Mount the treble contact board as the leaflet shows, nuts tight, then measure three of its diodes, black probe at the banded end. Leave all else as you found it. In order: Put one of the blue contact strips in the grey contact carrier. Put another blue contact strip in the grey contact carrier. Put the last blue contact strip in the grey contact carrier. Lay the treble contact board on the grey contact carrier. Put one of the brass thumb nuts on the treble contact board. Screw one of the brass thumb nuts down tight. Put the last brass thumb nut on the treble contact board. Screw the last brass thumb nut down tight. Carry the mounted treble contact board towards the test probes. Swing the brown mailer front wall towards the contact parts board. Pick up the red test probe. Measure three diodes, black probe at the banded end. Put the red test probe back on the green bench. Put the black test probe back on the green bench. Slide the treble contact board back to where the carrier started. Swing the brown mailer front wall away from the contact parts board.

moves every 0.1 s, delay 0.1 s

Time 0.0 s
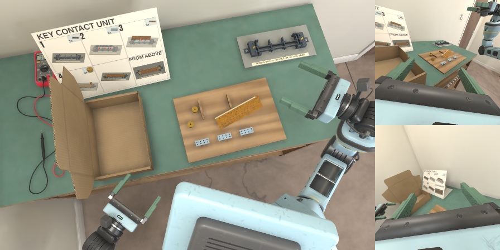C576 R572662324414512550551503586110e638729286 L471717257557512581582503442110e426767162

hold
R496503496501498498500 L500497497498501500500
R489508490502495494460 L500493493496502500460
R480514484504490490460 L500488488494503501460
R472518479505486487460 L500484485492504502460
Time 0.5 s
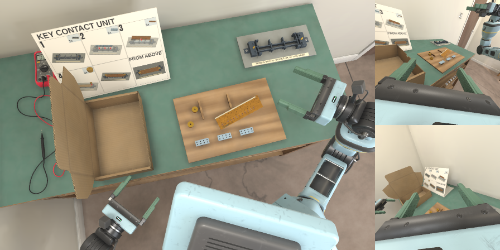C576 R569664321413516546546498589088e639729286 L471715255559515579580500440094e424765162

R463522475504484487460 L498481482491505502460
R455526473503482487473 L496480478489506503467
R457524477502483489500 L494482479490505504500
R466519483500486492500 L492485482492504504500
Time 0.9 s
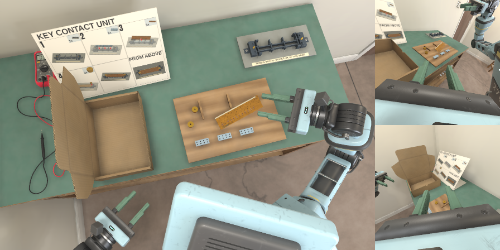C576 R552675310408532524521486597040e640724286 L470707246564529571576494435040e415754165

R471517487499489494500 L492487484493503504500
R473516489499490495500e501483502 L492488484493503504500
R471520488499489495500e482502516 L489488482493503506500
R467524486498487494500e465515527 L486488480494503507500
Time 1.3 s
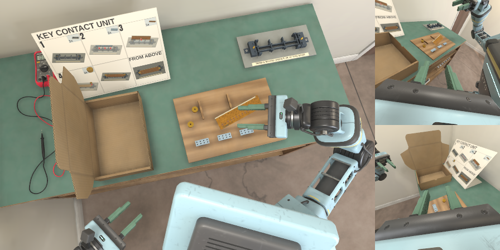C576 R539682304409541508503486599040e642715286 L467701239565541564573492432040e410743165

R464529484497486492500 L484488479494502507500
R465536482497483490500 L484488477494502509500
R468542482497482489500 L486489475495501509500
R475541484496484490500 L490492478497500508500
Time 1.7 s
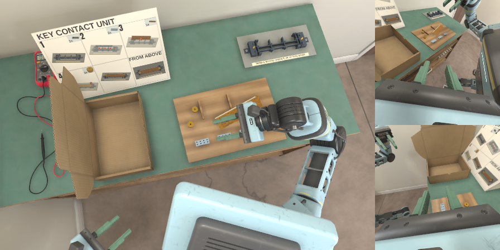C576 R524697296416552485477491597040e626722297 L460696229561554558572495430040e405732162

R482536486497486491500 L494494481498500507500
R489529490498489493500 L499495483499501505500
R494521493498492495500 L501497488500500503500
R497511497 L501499494
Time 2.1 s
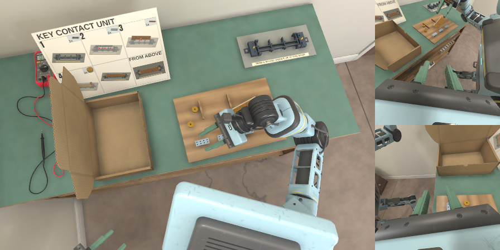C576 R517712290429561466457499590040e614729301 L458693220555561557572500431040e403725157

R499503499
R500500500500500500500 L500500500
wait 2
B500498500
B500495500
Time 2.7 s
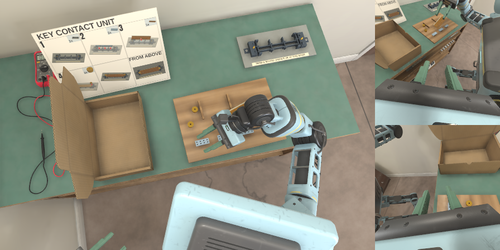C576 R516713290429562466456500590040e613730301 L458693220555561557572500431040e402725157

B500491499
B500488499
B500485499
B501482499
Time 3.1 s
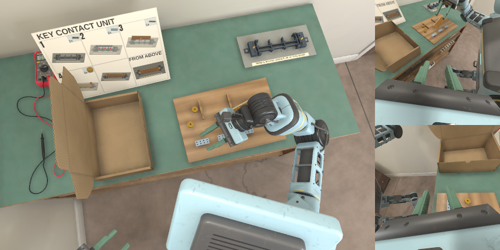C576 R520713292429562466456500590040e618730304 L462693222555561557572500431040e407725160

B501479499
B500476499
B500473498
B500471498
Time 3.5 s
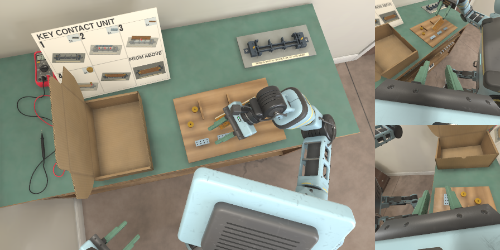C576 R527713297429562466457500590040e624730308 L468693228555561557572500430040e412725165

B501469498
B501467498
B501466498
B500464498
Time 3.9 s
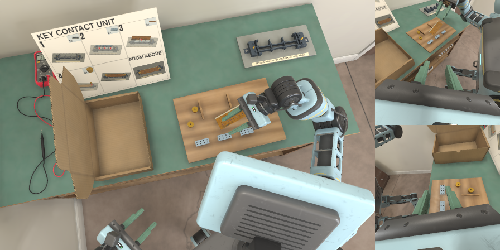C576 R540713307429562466457500590040e639730318 L481693238556561556571500430040e426725177

B500463498
B500462497
B501462497
B501462498
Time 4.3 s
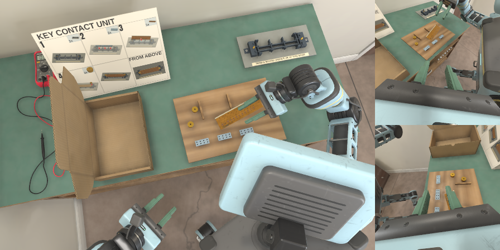C576 R553713315429562467458500591040e650730325 L493693246556561556571500429040e436725185

B501462498
B500462498
B500463498
B501463498
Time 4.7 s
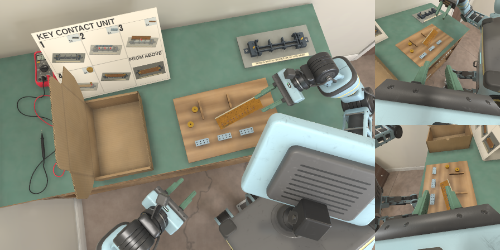C576 R567713326428562467459500591040e664730335 L507693257556561555570500429040e450725196

B501465497
B501467497
B500468498
B500471499
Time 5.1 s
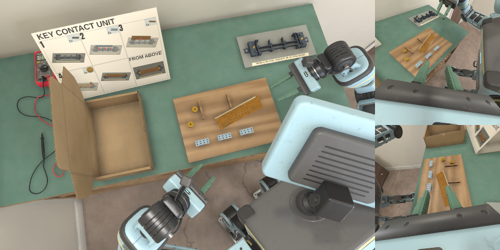C576 R583713336428562468459500591040e681730345 L522693268557561555570500428040e466725208

B500473499
B501475498
B501478498
B500481499
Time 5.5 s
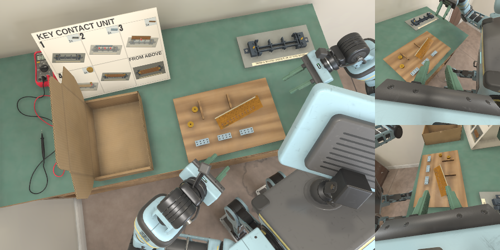C576 R592713342428562468460500592040e689730350 L531693274557561555569500428040e473725214

B500484499
B500487499
B500490499
B500493500
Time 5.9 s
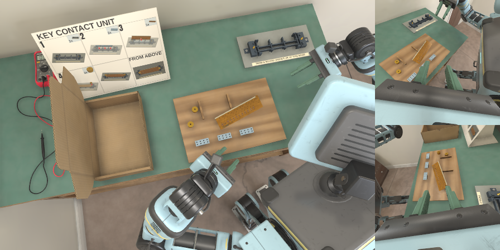C576 R598713346428562469460500592040e695730354 L537693279557561554569500428040e479725219

hold
hold
hold
hold
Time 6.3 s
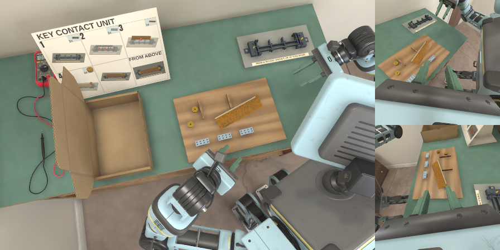C576 R600713347428562469460500592040e697730355 L538693280557561554569500428040e480725220

hold
R494492495499500499496
R485485490498501498500
R473487482497502497500
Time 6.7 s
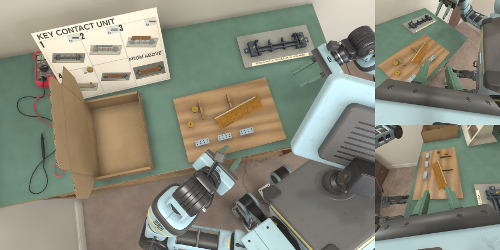C576 R599712346428562468460501592036e695729356 L539693280557561554569500428040e480725220

R463494476497502496500
R454499469496503495500
R449502466495504495500
R447505465495505495500
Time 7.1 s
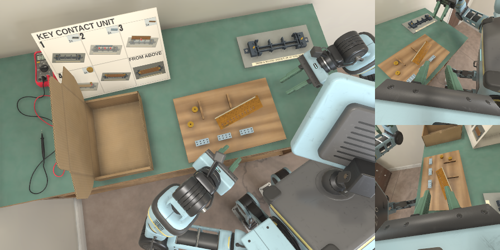C576 R583709336431565467463508593036e677725361 L538693280557561554569500428040e480725220

R448508465495506495500
R447512465496508495500
R447515467499509496500
R445518469502508499500
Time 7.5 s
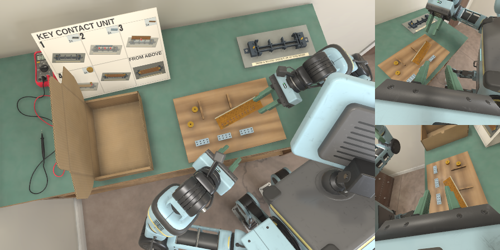C576 R557713318434569470475517595036e646721360 L538693280557561554569500428040e480725220

R446520473505506502500
R445522475507502504500
R447523477508500504500
R455525481508499504500
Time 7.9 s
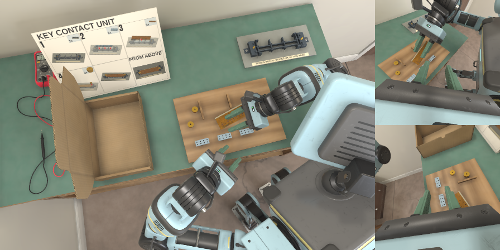C576 R536721307432570479480511597036e631721355 L538693280557561554569500428040e480725220

R464525485506498503500
R477524491504498502500
R488522496
R496514499
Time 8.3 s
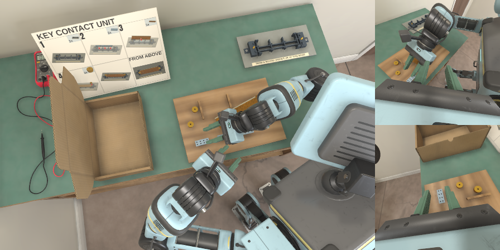C576 R521731299429569483478501597036e619724347 L538693280557561554569500428040e480725220

R499504501500500501500
R500500501
hold
R500502500500500500497
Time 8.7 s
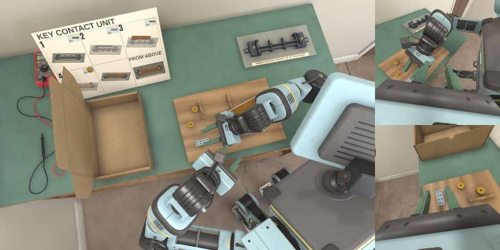C576 R520735299429568483477500597036e619726347 L538693280557561554569500428040e480725220

R498511500500499500497
R496521499
R496528498500499500500
R496529498500499500500
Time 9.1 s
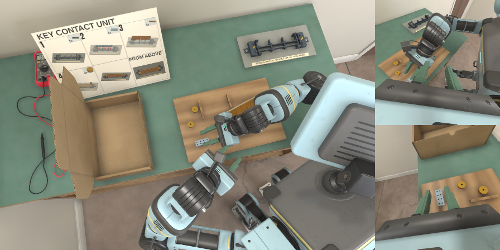C576 R519740299429568483477500597033e620729346 L538693280557561554569500428040e480725220

R497525499500499500500
R499517500
R500509500
R500504500
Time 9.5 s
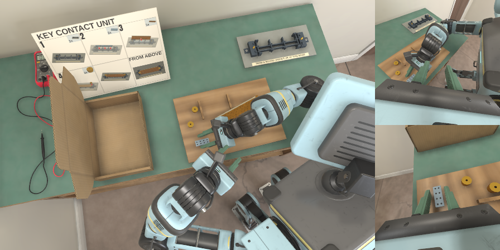C576 R518750298429568482475500597033e621735345 L538693280557561554569500428040e480725220

hold
hold
R500500500500500500485
hold
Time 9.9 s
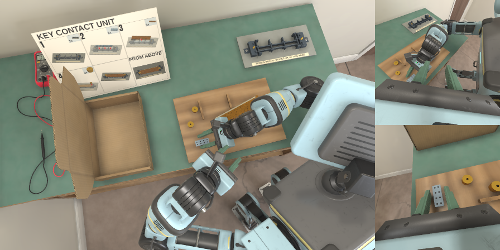C576 R518751298429568482475500597033e621735345 L538693280557561554569500428040e480725220

hold
hold
R500497500
R500491500
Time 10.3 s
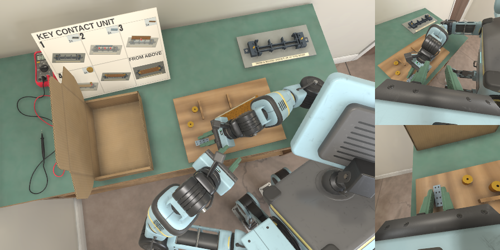C576 R518751298429568482475500597019e621735345 L538693280557561554569500428040e480725220

R500487500
R500488500
R500491499
hold
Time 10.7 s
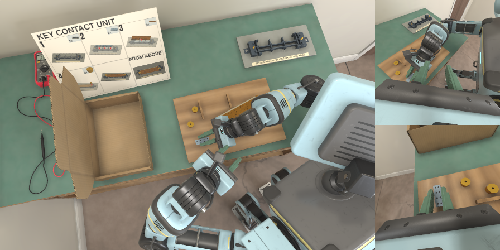C576 R518747298429568482475500597019e620733345 L538693280557561554569500428040e480725220

R500499500
hold
hold
R503489505
R506479511502499500500
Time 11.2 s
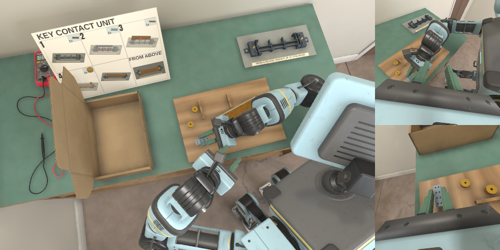C576 R518745298429568482475500597019e620732345 L538693280557561554569500428040e480725220

R512477522504499500500
R519480535505499500500
R526486547507498499500e534486522
R531491553508498500500
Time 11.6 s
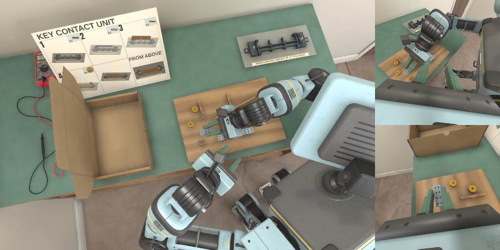C576 R523737308429569485474495596019e625727350 L538693280557561555569500428040e480725219

R533495555507499500500
R535497555505499500500
R536498555504499501500
R537498554502500501500
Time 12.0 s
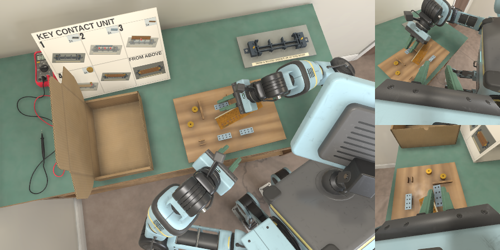C576 R539734335429570491472484595019e649724360 L538693280557561555569500428040e480725219

R538498553500501501500
R538499551498501501500
R538499551496502500500
R539500552495502499500
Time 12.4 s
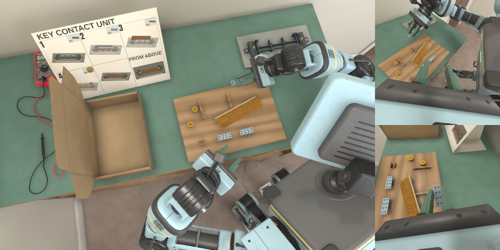C576 R553733356428569491473484595019e664725362 L538693280557561555569500428040e480725219

R538500552495502498500
R537503552495502497500
R536506552495502496500
R534510550495502495500
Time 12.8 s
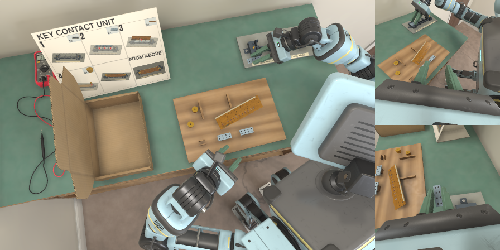C576 R569733379429570488476492597019e675724361 L538693280557561555569500428040e480725219

R529515543496502496500
R522520533497501497500
R514523521498501497500
R507522511
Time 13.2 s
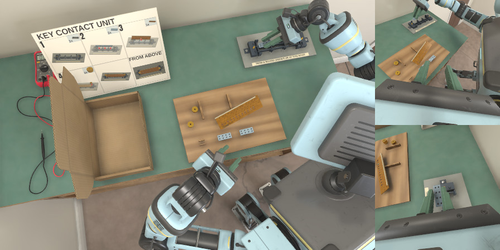C576 R582739399433573485477499597019e676724361 L538693280557561554569500428040e480725219

R502514504
hold
hold
hold
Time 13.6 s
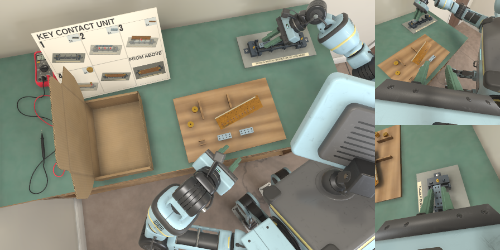C576 R584746401434574485478500598019e676725361 L538693280557561554569500428040e480725219

R502504499500501498500
R504508497500501496500
R503508497500501497500
R501507499
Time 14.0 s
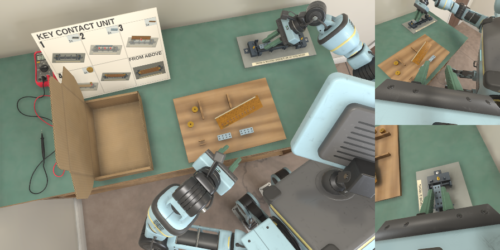C576 R585748401436576486479501598019e677726361 L538693280557561554569500428040e480725219

R500505500
R499504500
hold
R499501500
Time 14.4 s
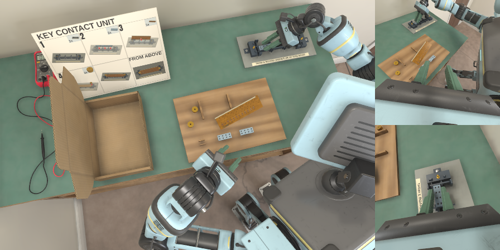C576 R585750401437576486479501598019e677726361 L538693280557561554569500428040e480725219

R499500500499500502500
R499501500499500504500
R500501500499500505500e506502499
R501501500499500505500
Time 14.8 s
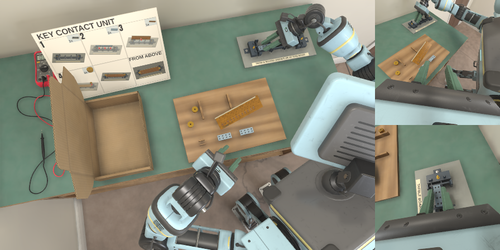C576 R584750401434573485479501598019e678727360 L538693280557561554569500428040e480725219

R501501500499500504500
hold
R500501500
hold
